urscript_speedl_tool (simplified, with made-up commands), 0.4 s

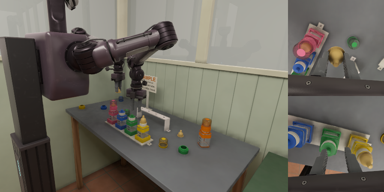R -34 354 955, 1 100 0, 88 -1 -47, 35. L -173 299 1190, 0 100 0, 42 0 91, 28. Base. Camera 518, 1 27 96, 100 -4 0

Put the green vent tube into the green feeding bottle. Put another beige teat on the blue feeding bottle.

right: speedl(in_tool([0.111, 0.214, 0.014, 0.00, 0.00, 0.00]), a=5)
right: rq_move(140)
left: speedl(in_tool([-0.178, -0.188, 0.042, 0.00, 0.00, 0.00]), a=5)
left: rq_move(198)
set_base([0.000, 0.000, 0.000])
